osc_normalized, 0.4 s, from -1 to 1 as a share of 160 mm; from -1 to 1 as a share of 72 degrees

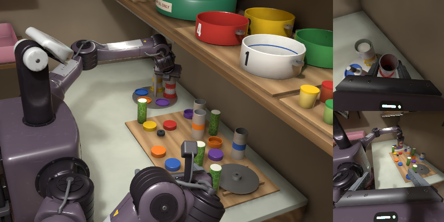R 251 -323 327, 21 91 -36, 98 -22 1, 110. L 690 523 102, 46 56 -69, 77 -63 1, 47. Base. Camera -41 -868 827, 40 77 -50, 90 -43 5

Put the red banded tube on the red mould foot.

[-0.001, 0.000, 0.000, 0.000, 0.000, 0.000, -1.00, 0.000, 0.000, -0.030, 0.000, 0.000, 0.000, 0.37, 0.000, 0.000, 0.000]
